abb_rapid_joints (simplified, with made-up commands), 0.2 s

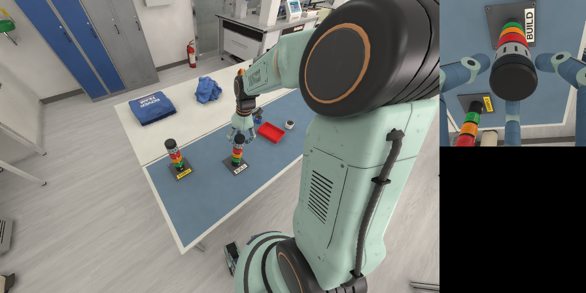R joints 3 15 107 0 51 -168, 444 -28 224, -1 0 -100, -96 27 1, 54, tips 0 -35 146, 30 17 146, -31 17 146. Torso joints 286. Base. Camera 44 188 730, 59 -18 -79, -29 -96 0
MoveAbsJ [3.4,15.0,106.9,0.2,51.3,-167.6], v10, fine, tool0;
g_MoveTo 54.2;
Set_thumb [0.0,-35.1,146.1];
Set_index [30.2,17.5,146.3];
Set_middle [-30.6,17.5,146.3];
Set_torso [285.5];
Set_base [0.0,0.0,0.0];

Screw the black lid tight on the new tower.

MoveAbsJ [3.4,15.1,106.9,0.2,51.3,-167.8], v10, fine, tool0;
g_MoveTo 54.0;
Set_thumb [0.0,-34.4,146.0];
Set_index [30.1,17.6,146.2];
Set_middle [-30.0,17.4,146.3];
Set_base [-0.3,0.1,0.0];
